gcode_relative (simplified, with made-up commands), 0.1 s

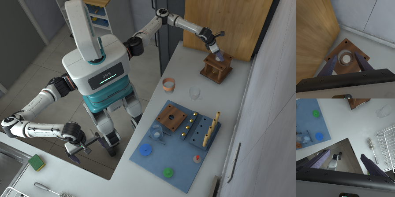R 429 -272 1095, 0 0 -100, 0 -100 0, 128. L 244 767 944, 19 46 -87, 92 -39 0, 74. Base. Camera 981 -167 2198, -49 23 -84, 55 83 -10

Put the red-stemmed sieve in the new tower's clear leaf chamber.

T2 G91 G1 X-0.6 Y-0.7 Z1.5
